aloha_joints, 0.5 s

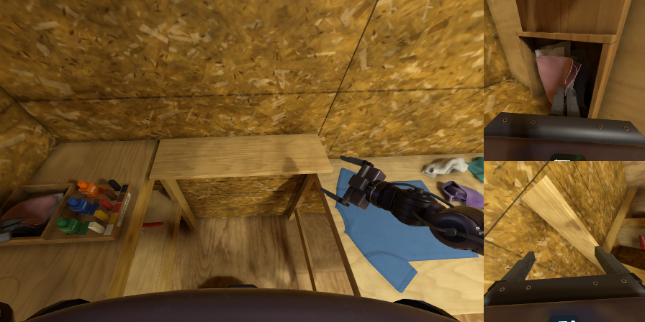R joints 80 100 -117 125 2 -1 -151, 468 -294 1134, 76 42 -50, -65 51 -56, 110. L joints 45 110 -96 91 0 6 -5, 341 693 1063, 60 21 -77, -80 5 -60, 3. Torso joints 931. Base. Head 0 52. Camera 128 1 1636, 62 0 -78, 0 -100 0
[0.780, 1.920, -1.681, 1.594, -0.007, 0.106, -0.091, 0.03, 1.396, 1.740, -2.048, 2.177, 0.027, -0.013, -2.642, 1.00, 0.931, 0.000, 0.000, 0.000, 0.000, 0.900]

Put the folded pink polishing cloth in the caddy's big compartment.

[0.779, 1.905, -1.708, 1.564, 0.020, 0.142, -0.071, 0.00, 1.396, 1.740, -2.048, 2.177, 0.027, -0.013, -2.642, 1.00, 0.931, 0.000, 0.000, 0.000, -0.001, 0.900]
